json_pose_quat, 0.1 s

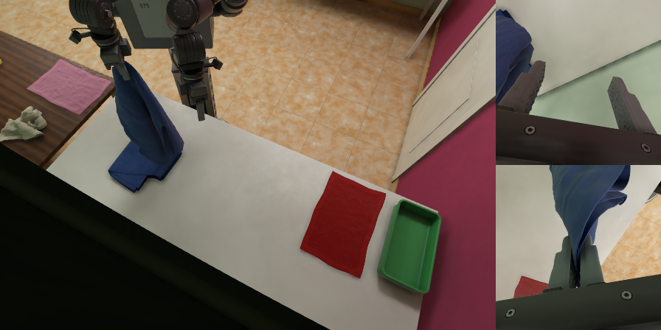R 515 -53 643, 0 0 -100, -98 -19 0, 6. L 597 161 572, 17 -4 -98, 91 40 14, 70. Base. Camera 1158 307 1272, -45 2 -89, 2 100 1
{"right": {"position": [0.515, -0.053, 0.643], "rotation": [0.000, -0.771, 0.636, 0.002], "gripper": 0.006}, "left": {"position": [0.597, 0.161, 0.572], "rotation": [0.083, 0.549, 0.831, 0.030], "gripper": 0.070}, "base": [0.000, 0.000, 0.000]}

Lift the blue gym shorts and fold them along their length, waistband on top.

{"right": {"position": [0.515, -0.053, 0.644], "rotation": [0.000, -0.772, 0.636, 0.002], "gripper": 0.005}, "left": {"position": [0.596, 0.161, 0.573]}}
